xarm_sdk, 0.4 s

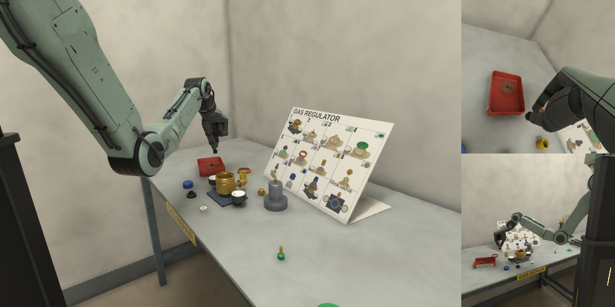R 279 618 949, 2 4 -100, 36 93 5, 0, tips 19 46 148, 22 67 150, 8 53 77, -14 51 68. Base. Camera 365 -385 1235, -3 95 -31, 100 1 -6
arm.set_servo_cartesian([279.1, 618.5, 949.0, 177.2, 0.2, 158.8])
arm.set_gripper_position(0)
arm.move_thumb(19.3, 46.5, 148.4)
arm.move_index(22.1, 66.9, 149.9)
arm.move_middle(8.1, 53.3, 76.6)
arm.move_ring(-13.5, 50.6, 67.7)
base.move(0.0, 0.0, 0.0)

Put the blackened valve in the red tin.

arm.set_servo_cartesian([260.1, 691.9, 911.8, 176.8, -0.2, 161.3])
arm.move_thumb(21.1, 57.7, 144.6)
arm.move_index(23.6, 55.8, 146.0)
arm.move_middle(8.1, 53.3, 76.4)
arm.move_ring(-13.5, 50.2, 68.4)
base.move(0.1, 0.0, 0.0)
